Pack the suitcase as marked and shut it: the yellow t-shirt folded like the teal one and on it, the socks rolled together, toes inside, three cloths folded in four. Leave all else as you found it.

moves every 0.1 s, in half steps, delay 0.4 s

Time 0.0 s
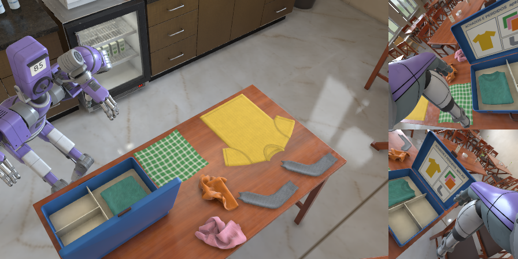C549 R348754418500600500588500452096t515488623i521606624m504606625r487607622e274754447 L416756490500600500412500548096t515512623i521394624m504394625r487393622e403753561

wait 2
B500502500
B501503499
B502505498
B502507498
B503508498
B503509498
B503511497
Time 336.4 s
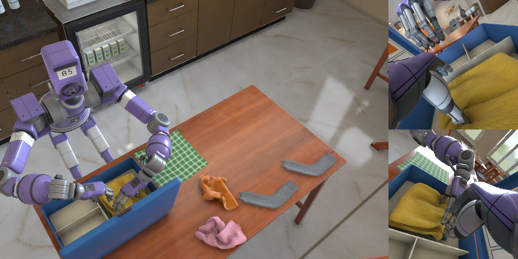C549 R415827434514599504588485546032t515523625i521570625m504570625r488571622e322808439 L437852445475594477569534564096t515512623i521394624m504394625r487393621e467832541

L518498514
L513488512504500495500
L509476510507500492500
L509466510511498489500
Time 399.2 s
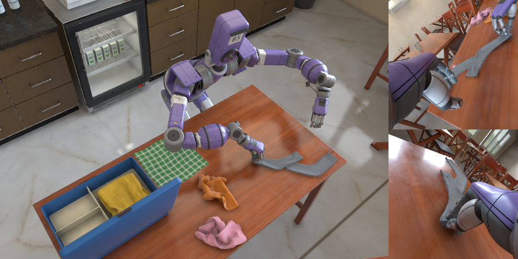C549 R587862517515599497597485481000t514537626i521550626m504551627r487547621e481818506 L665837554496598483522518596034t515478625i521429626m504429625r487428621e650812652

R436504502504498512500
R451504499503498514500
R474504500503498519500
R494506500504498523500
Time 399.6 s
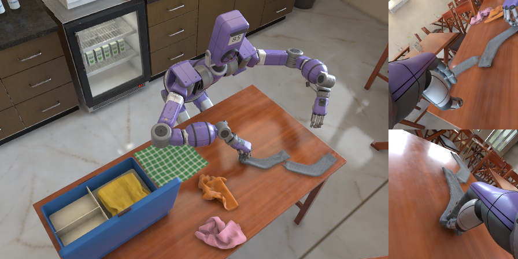C549 R571863518508600498598492483000t514537626i521550626m504551627r487547621e467813510 L665837554496598483522518596034t515478625i521429626m504429625r487428622e650812652

R505506498504498527500
R507506499505500530500
R510506497506500533500
R512504498504500532500
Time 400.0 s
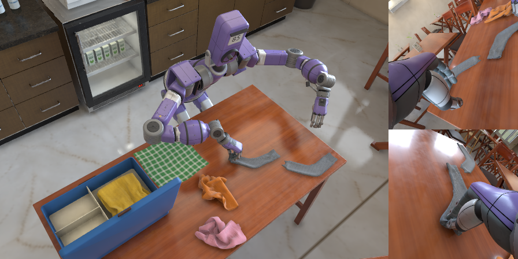C549 R561864519496600501599504485000t514537626i521550626m504551627r487547621e466812510 L665837554496598483522517596034t515478625i521429626m504429625r487428622e650812652

R512504498503500525500
R510504497501500518500
R507502499501500509500
hold
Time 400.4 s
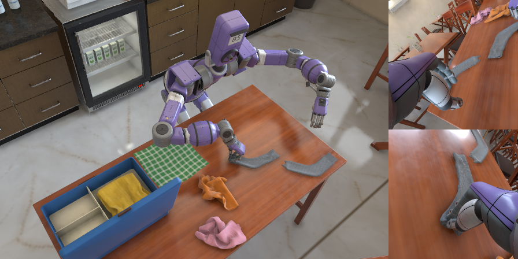C549 R562865518473596504595527486000t514537626i520550626m504551627r487547621e480811505 L665837554496598483522517596034t515478625i521429626m504429625r487428621e650812652

hold
hold
Rt502510496i500497498m500500498r500505501
Rt501499499i501509501m500510500r500511501
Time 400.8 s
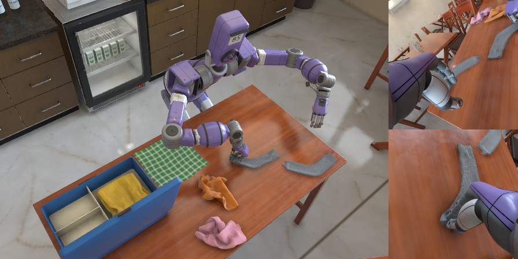C549 R564865518463593506592538486000t514537626i520550626m504551627r487547621e486811504 L665837554496598483522517596034t515478625i521429626m504429625r487428621e650812652

Rt501490499i500515501m500513500r500522502
Rt500488499i500516500m501512499r500516500
Ri500511499m500509499
Rt500496500i500508499m500506499r500503499
R500500500i500506500
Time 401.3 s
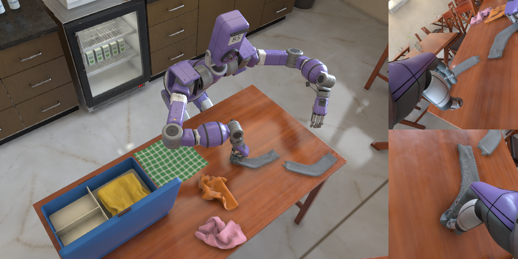C549 R564865518463593505592537486003t515537625i521554626m504556626r487554622e485811504 L665837554496598483522517596034t515478625i521429626m504429625r487428622e650812652

Rm500503500
Ri500504501m500502501
R500500500
R500498500
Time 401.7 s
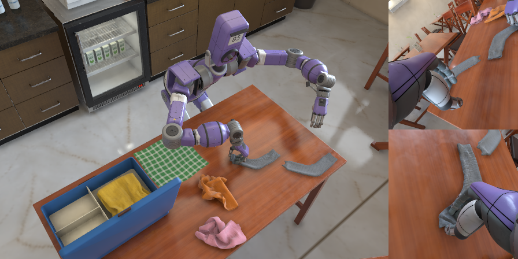C549 R564865518463593505592537486025t515526624i521565625m504566625r487567622e485811504 L665837554496598483522517596034t515478625i521429626m504429625r487428622e650812652

R500498500
R500494500501500498500m500499500
R500488500500500496500i501501500
R503482499500500496500i500498500e496488500
R503482499500500496500i500497500e496486500
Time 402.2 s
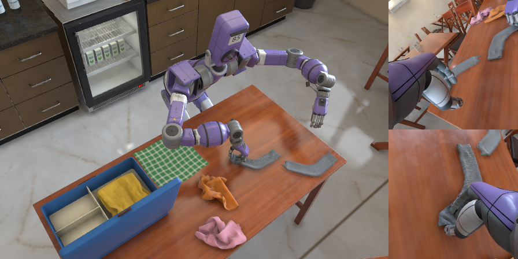C549 R564865518463593505592537486028t515526624i521569625m504569625r487568622e485810504 L665837554496598483522517596034t515478625i521429626m504429625r487428621e650812652

R502488501
hold
hold
hold
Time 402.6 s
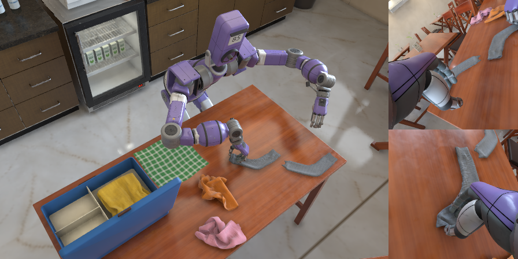C549 R564862518466594505593535486028t515526624i521569625m504568625r487568622e484808504 L665837554496598483522518596034t515478625i521429626m504429625r487428621e650812652

R514478497500502496500 L509502484503492499500t500498500i500501500r500504500
R528456494497504490500 L517504468503484499500t501493499i500504500m500502500
R544454492497506486500 L522506457504480500500t500496500i500503500r500502500e504494463
R558460489496506483500 L526508452506476500500t500497500m500501500r500501500
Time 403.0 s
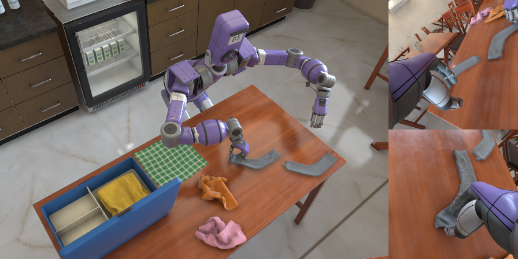C549 R564861518466594505593534486027t515526624i521567625m504568625r487568622e484808504 L665837554496598483522517596034t515478625i521429626m504429625r487428621e650812652

R569474489496506483500 L526512452507476499500t500494499i500504499m500503499
R578486488497506486500 L526514452505478498500t500501500i500501500m500502500
R584492489498506488500 L527514455504480500500t500501500
R591494489496506488500 L526516457504480500500i500498500
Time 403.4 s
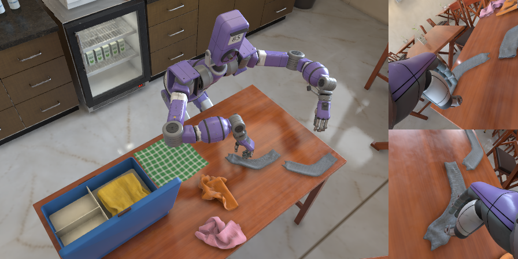C549 R572853517474597505595526483027t515526624i521567625m504568625r487568622e487806504 L669838547498599486510514598027t515473624i521432626m504430625r487432621e651811647

R590496491496506488500e565498505 L523518460504480500500i500499500
R592496492496506488500e568498508 L522518461504480500500
R593498490496506488500e573502512 L523518460503480499500
R593500490496506488500e571502516 L523522460504480500500
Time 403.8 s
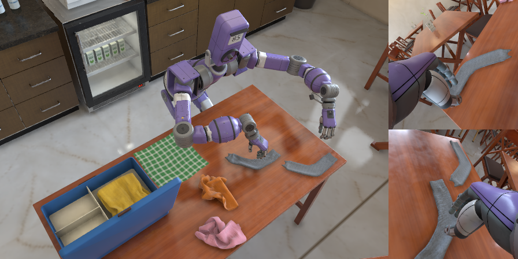C549 R590849514484599504596516478027t515526624i521567625m504568625r487568622e499806503 L674842537500600490494510599025t515473624i521434625m504432625r487432621e651811635

R587502488496506488500 L519524463504480500500
R584508489496506490500 L519526463503480499500
R584522491496506490500 L519532463503480499500
R581532492497506492500 L519534464503480499500
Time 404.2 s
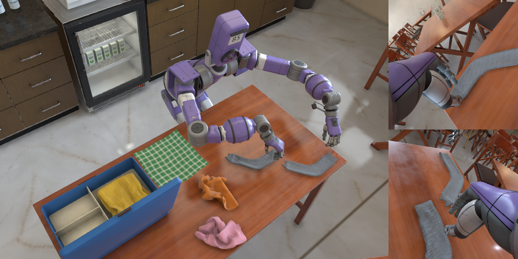C549 R613849512494600502596507473027t515526624i521567625m504568625r487568622e518806506 L680847527501600494477506597026t515473624i521433625m504432625r487432621e649811622

R566532492498506495500 L514530471502484501500
R546524493498504495500 L510522480502488501500
R521514496 L504512489
R507506499
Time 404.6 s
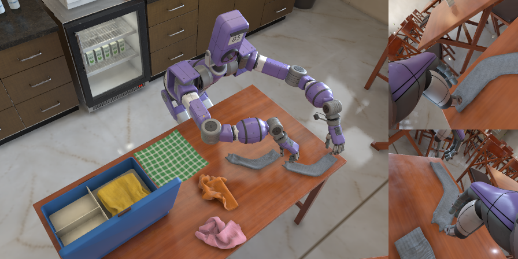C549 R631853510500600500595500468027t515526624i521567625m504568625r487568622e533809512 L684853519501600497462503592026t515473624i521433625m504432625r487432621e646812611

hold
hold
R498508499 L500508500
R496516500 L498516499
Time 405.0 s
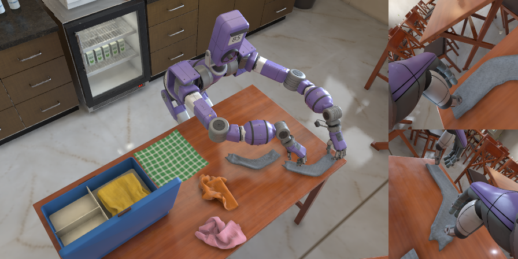C549 R638856509502600499594498467027t515526624i521567625m504568625r487568622e539811515 L686856517501600498457502590026t515473624i521433625m504432625r487432621e644813607

R496524500498498499500 L496524499
R496530500499496497500 L497530497e497506501
R494534500 L497534497
R494530500500498500500 L499530497
